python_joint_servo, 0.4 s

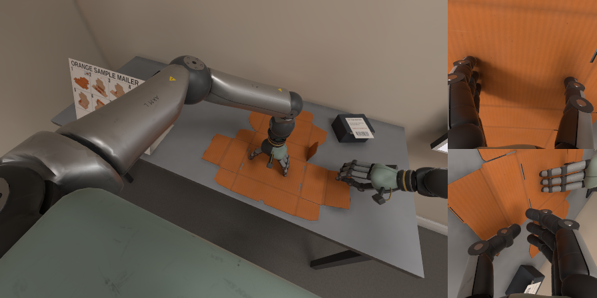R joints 88 59 -118 92 -25 26 55, 568 -226 94, 18 68 -71, 18 69 70, 7, tips 0 -11 143, 23 14 147, 0 14 147, -23 14 147. L joints 84 7 -112 69 -66 1 64, 568 30 17, 1 -1 -100, -1 100 -1, 126, tips 0 75 145, 23 -74 147, 0 -74 146, -23 -74 147. Torso joints 753. Base. Head 24 54. Camera 118 28 690, 53 24 -81, 41 -91 0
right.servo_j([1.531, 1.033, -2.058, 1.612, -0.438, 0.459, 0.959])
right.gripper.move(0.007)
right.move_thumb(0.000, -0.011, 0.143)
right.move_index(0.023, 0.014, 0.147)
right.move_middle(0.000, 0.014, 0.147)
right.move_ring(-0.023, 0.014, 0.147)
left.servo_j([1.458, 0.117, -1.949, 1.197, -1.153, 0.026, 1.120])
left.gripper.move(0.126)
left.move_thumb(0.000, 0.075, 0.145)
left.move_index(0.023, -0.074, 0.147)
left.move_middle(0.000, -0.074, 0.146)
left.move_ring(-0.023, -0.074, 0.147)
torso.move(0.753)
base.move(0.000, 0.000, 0.000)
head.move(0.420, 0.949)

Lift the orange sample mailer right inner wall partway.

right.servo_j([1.561, 0.980, -2.144, 1.428, -0.431, 0.744, 0.806])
right.gripper.move(0.001)
right.move_thumb(0.000, -0.010, 0.144)
right.move_index(0.023, 0.011, 0.146)
right.move_middle(0.000, 0.011, 0.146)
right.move_ring(-0.023, 0.011, 0.146)
left.servo_j([1.439, 0.116, -1.958, 1.187, -1.134, 0.021, 1.111])
left.gripper.move(0.116)
left.move_thumb(0.000, 0.059, 0.150)
left.move_index(0.023, -0.065, 0.150)
left.move_middle(0.000, -0.070, 0.148)
left.move_ring(-0.023, -0.074, 0.146)
torso.move(0.752)
head.move(0.418, 0.950)
